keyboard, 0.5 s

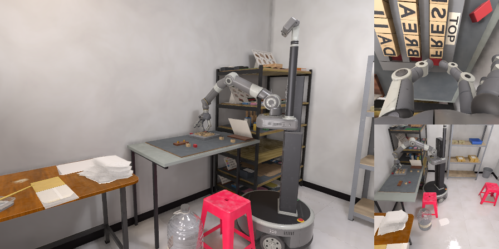R 183 427 2215, -1 100 1, -69 -1 73, 13, tips 0 -20 176, 30 124 157, 0 16 178, -30 124 157. Base. Camera 491, 0 17 99, 100 1 0

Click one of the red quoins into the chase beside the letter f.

> d1 f14 s2 x13 thumb 0 2 0 index 0 -4 4 middle 0 -4 -2 ring 0 -6 5
